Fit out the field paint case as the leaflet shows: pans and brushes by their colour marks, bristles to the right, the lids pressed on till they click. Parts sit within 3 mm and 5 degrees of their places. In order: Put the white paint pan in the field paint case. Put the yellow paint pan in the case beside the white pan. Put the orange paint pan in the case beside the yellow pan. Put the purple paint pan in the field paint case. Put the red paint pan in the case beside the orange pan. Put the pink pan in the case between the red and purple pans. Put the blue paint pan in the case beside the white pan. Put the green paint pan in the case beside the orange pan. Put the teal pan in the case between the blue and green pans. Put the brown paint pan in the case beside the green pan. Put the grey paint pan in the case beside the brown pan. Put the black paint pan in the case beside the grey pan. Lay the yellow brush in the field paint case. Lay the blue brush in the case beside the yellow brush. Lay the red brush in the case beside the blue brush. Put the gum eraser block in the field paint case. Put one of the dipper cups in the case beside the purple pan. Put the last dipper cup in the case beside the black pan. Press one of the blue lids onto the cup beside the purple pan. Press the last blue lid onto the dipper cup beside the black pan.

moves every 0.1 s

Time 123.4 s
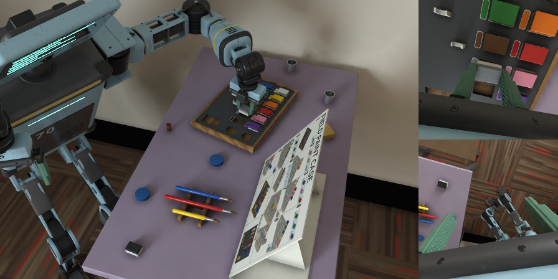C546 R393689396500600500402500480110e326663372 L526758532500598517584509447037e483699588

L500505500
L500505500
L500504500
L500502499
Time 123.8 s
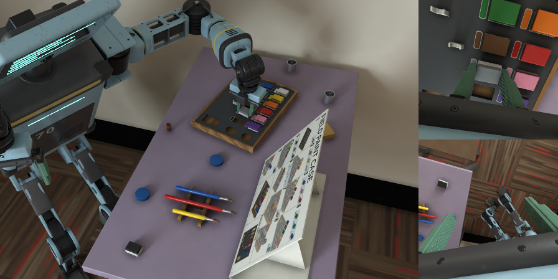C546 R393689396500600500402500480110e326663372 L526760532500598517584509447037e483699588

L501501496
L501501496498500500500
L501502498494500500500
L501503499491500500500
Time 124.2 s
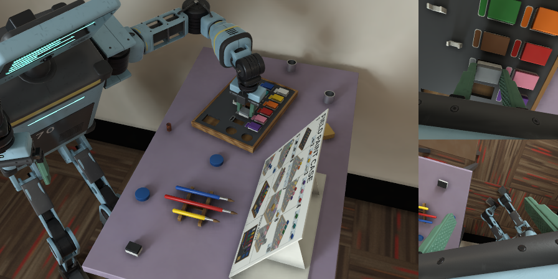C546 R393689396500600500402500480110e326663372 L526760532500599512585507447037e483699588

L500504499491500500500
L500505500491500499500
L500505499492500499500
L500502499e496502506
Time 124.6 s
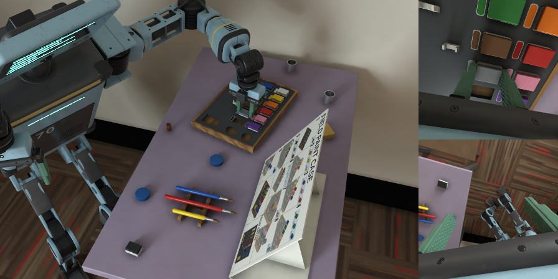C546 R393689396500600500402500480110e326663372 L526762532501600501585500447037e479697592

L501500499498500500500
hold
hold
L500500500500500500500
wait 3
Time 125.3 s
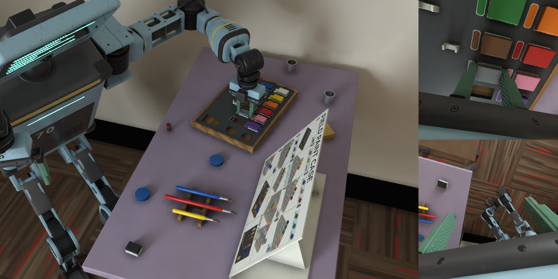C546 R393689396500600500402500480110e326663372 L526762532500600500584500446037e478698593

L500500500500500500510
L500500500500500500506
hold
hold
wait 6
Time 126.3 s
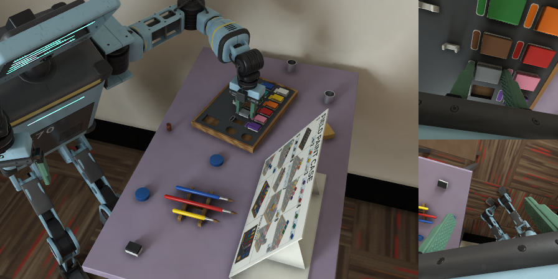C546 R393689396500600500402500480110e326663372 L526762532500600500584500446043e478698593

L500486500
L499472498500501500500
L492465488500506500500
L484466476500511500500
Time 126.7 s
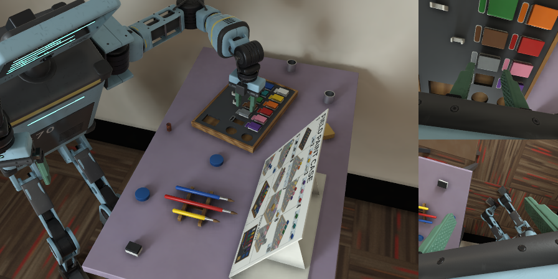C546 R393689396500600500402500480110e326663372 L524752530500600500582500443043e479697593

L478475465500513500500
L474487457500514500500
L472495454500514500500
L471499454500514500500
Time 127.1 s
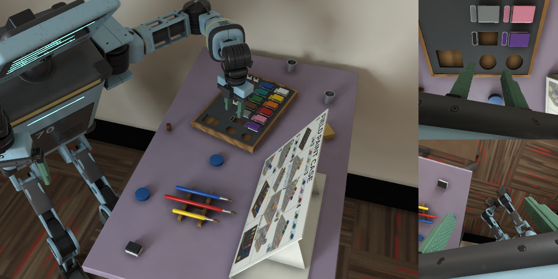C546 R393689396500600500402500480110e326663372 L513744512501600500569499427043e486699584

L471500455500514500500
L471500454500513501500e523505463
L471500454500513501500
L471500454500514500500
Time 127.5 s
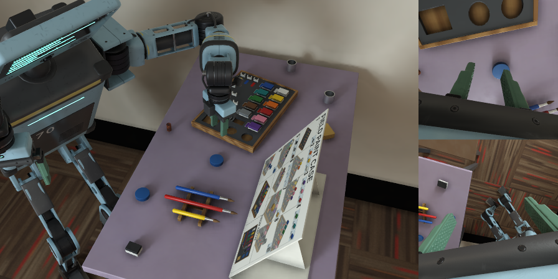C546 R393689396500600500402500480110e326663372 L500744492501600500552500415043e496701568

L471501454500514500500
L471500454500514500500
L471500454500514500500
L472500454499514500500e507501447
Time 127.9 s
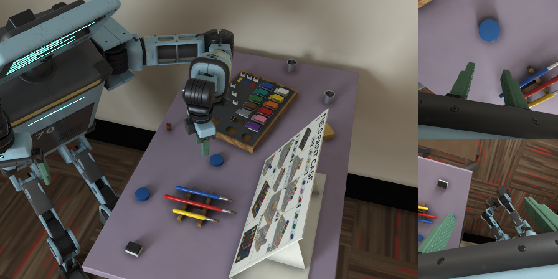C546 R393689396500600499402500480110e326663372 L487745472501600501533500406043e502704546

L471500454499513500500e504499448
L471500454500513500500
L471501454500514500500
L472499454499514500500
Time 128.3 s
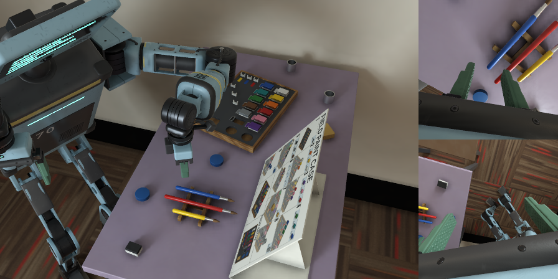C546 R393689396500600500402500480110e326663372 L475745451501600500513500401043e503705522

L471500455500514500500
L471500454500514500500
L471500454499513500500
L471500454499513501500
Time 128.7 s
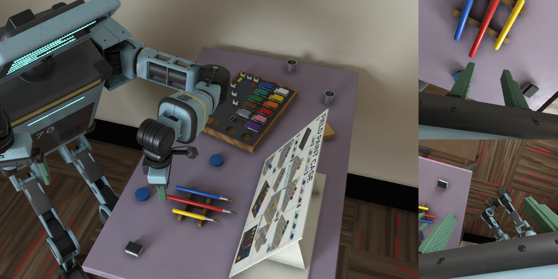C546 R393689396500600500402500480110e326663372 L462744431501600500492500400043e496705499

L471501454500514501500
L472501454500514500500
L472504455499513499500
L473509457499513500500
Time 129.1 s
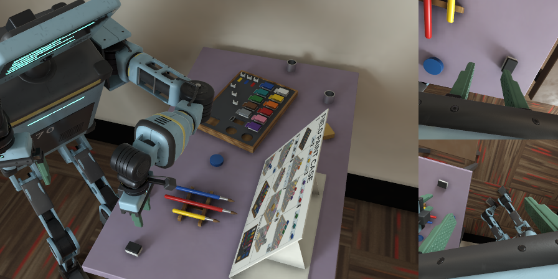C546 R393689396500600500402500480110e326663372 L449745411501600501471501404043e484703479

L481516469499510500500
L490520482499507500500
L496513493
hold
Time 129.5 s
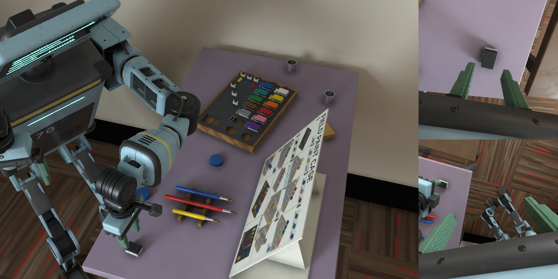C546 R393689396500600500402500480110e326663372 L443752402500600500461500408043e476706471

L501501500
L501501500
hold
hold
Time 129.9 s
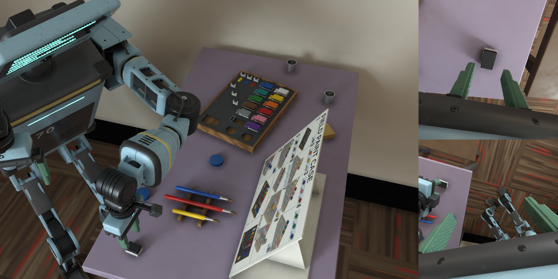C546 R393689396500600500402500480110e326663372 L443752402500600500461500408043e476706471

L501514500
L501527500
L502529500
L501523499
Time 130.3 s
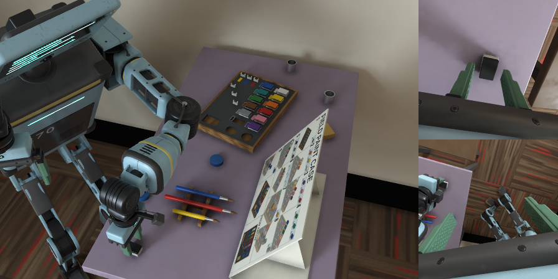C546 R393689396500600500402500480110e326663372 L444762401500600500461500408043e476711472

L500514500
hold
hold
L500500500501500500460
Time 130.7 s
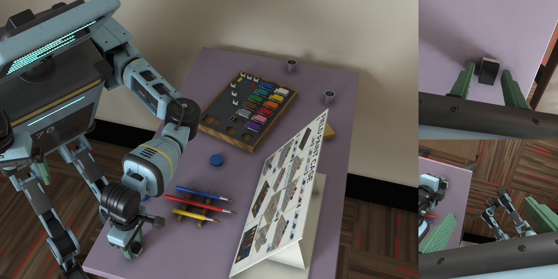C546 R393689396500600500402500480110e326663372 L444764401500600500461500408043e476712472

L500500500501500500460
L500500500500500500460
hold
hold
hold
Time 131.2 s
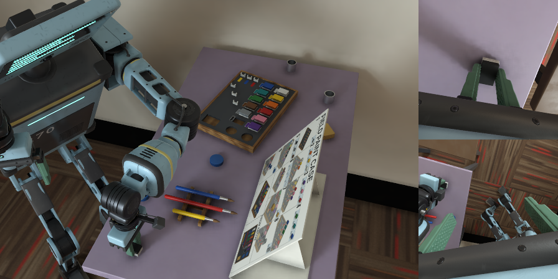C546 R393689396500600500402500480110e326663372 L444765401500600500461500408025e476712472

L500486500
L501472501
L505462507500501500500
L510460516
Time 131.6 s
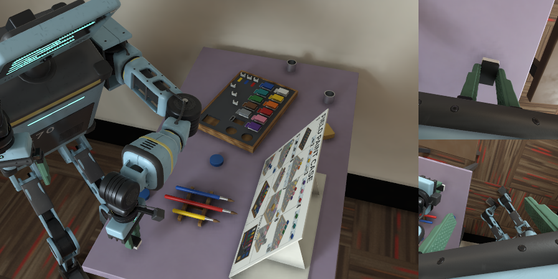C546 R393689396500600500402500480110e326663372 L445754403500600500460500408025e477707473

L517468528500502501500
L524481538
L527492543500502500500
L528497545501502500500
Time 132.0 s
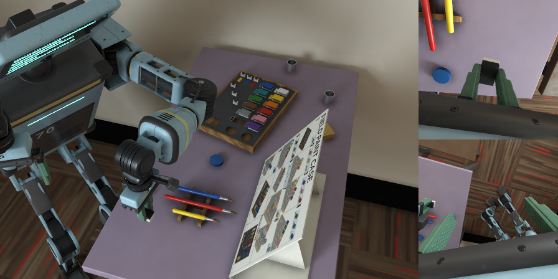C546 R393689396500600500402500480110e326663372 L453745415500600499458499409025e489704486

L528500545e526500545
L528501545501501500500
L528501545501502500500
L528500545
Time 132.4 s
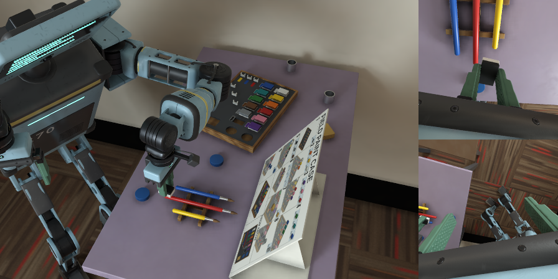C546 R393689396500600500402500480110e326663372 L466744437500600500456500410025e499704506

L528500545500502501500
L528501545
L528501545501501500500
L527500544501502500500
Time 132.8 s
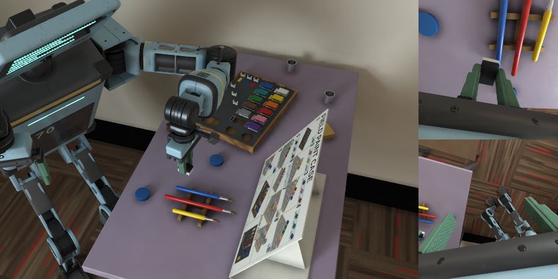C546 R393689396500600500402500480110e326663372 L479744457500600499454499411025e503705530

L527500544e498495551
L528500544501501500500
L528500544500502500500
L527500544
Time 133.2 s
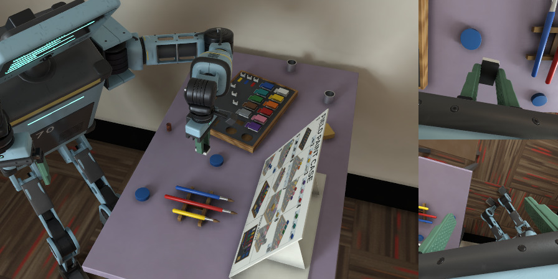C546 R393689396500600500402500480110e326663372 L490744474500600500452500412025e501703553

L527499544500501500500
L528500544501502500500
L528500544
L528500544500501500500
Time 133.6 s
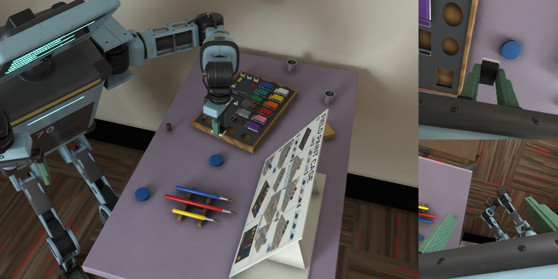C546 R393689396500600500402500480110e326663372 L504744496500600500449500414025e494701573

L527502544500502500500
L527504544
L526510542500501500500
L524517537500501500500
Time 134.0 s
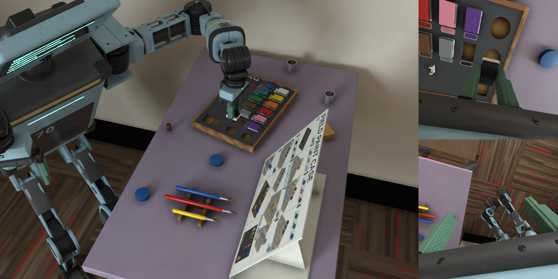C546 R393689396500600500402500480110e326663372 L516747516499600499447499415025e484698587

L516523524
L507525511501501499500
L502516503
hold
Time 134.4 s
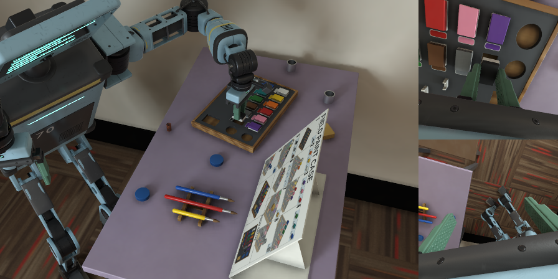C546 R393689396500600500402500480110e326663372 L520756522500600500446500416025e481698590

hold
hold
hold
L500500500500500498500
L500502500502500493500
